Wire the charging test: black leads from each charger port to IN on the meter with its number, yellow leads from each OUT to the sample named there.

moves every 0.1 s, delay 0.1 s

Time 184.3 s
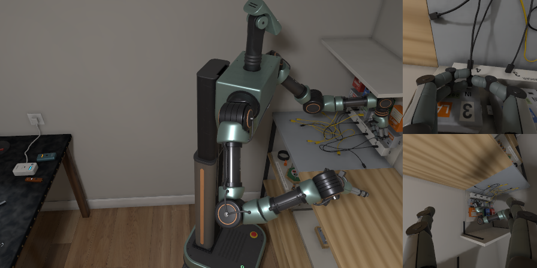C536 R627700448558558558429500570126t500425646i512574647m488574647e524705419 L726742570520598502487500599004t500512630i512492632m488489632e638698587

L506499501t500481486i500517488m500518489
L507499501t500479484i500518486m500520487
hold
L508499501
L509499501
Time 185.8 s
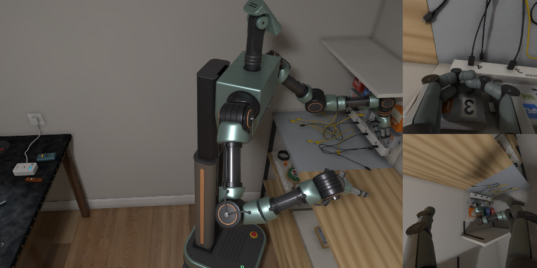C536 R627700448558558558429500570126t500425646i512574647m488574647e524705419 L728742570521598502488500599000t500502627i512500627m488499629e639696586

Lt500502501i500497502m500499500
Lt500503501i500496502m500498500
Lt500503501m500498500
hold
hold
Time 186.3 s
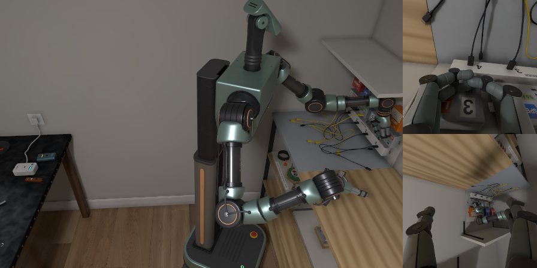C536 R627700448558558558429500570126t500425646i512574647m488574647e524705419 L728742570520598502488500599000t500506628i512497629m488497630e639696586

hold
hold
L488500499
L475501499
L460506500500500503500t500502501i500497501m500497501
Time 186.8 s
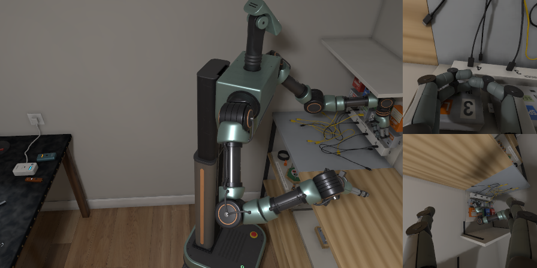C536 R628700448558558558429500570126t500425646i512574647m488574647e524705419 L724743570521598502488500599000t500507628i512496629m488496630e636700588

L452511503499499505500t500507501i500492501m500492501
L447520505499498508500t500510501i500489501m500489501
L447527507499498510500
L453528506499499509500
L464524505499499507500
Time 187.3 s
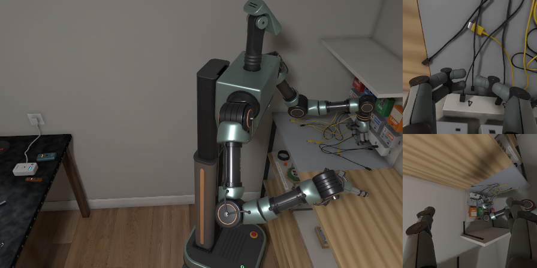C536 R627700448558558558429500570126t500425646i512574647m488574647e524705419 L699753572508600501485500599014t500517629i512485631m488485631e621712597

L477521503
L488516502500500502500
L495509501500500501500
hold
L499500500
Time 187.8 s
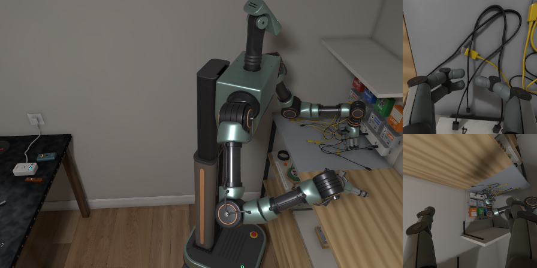C536 R627700448558558558429500570126t500425646i512574647m488574647e524705419 L692761573504600501485500599016t500517629i512484631m488485631e616715599

hold
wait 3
L500506499500500497500
L501513497501500493500
L500517497501500492500
L499516499501500492500
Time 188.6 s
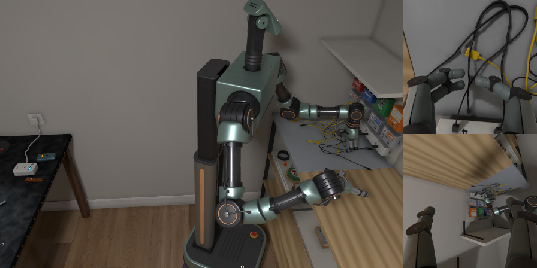C536 R627700448558558558429500570126t500425646i512574647m488574647e524705419 L693764572510600502485500599016t500517629i512484631m488485631e612717599

L499514500501500494500
L498510501501500496500
L499505501
hold
hold
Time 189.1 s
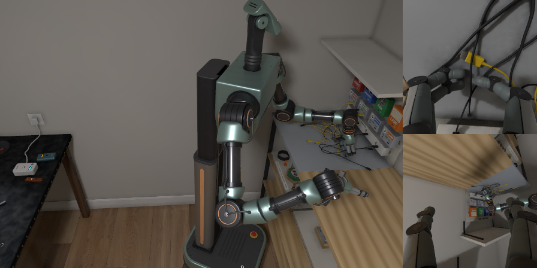C536 R627700448558558558429500570126t500425646i512574647m488574647e524705419 L692770572517598503484500599016t500517629i512484631m488485631e608719599

Lt500495501i500504500m500505500
Lt500494501i500505500
Lt500495500i500505500m500505500
Lt500496500i500505500m500506500
Lt500497500i500505500m500506500
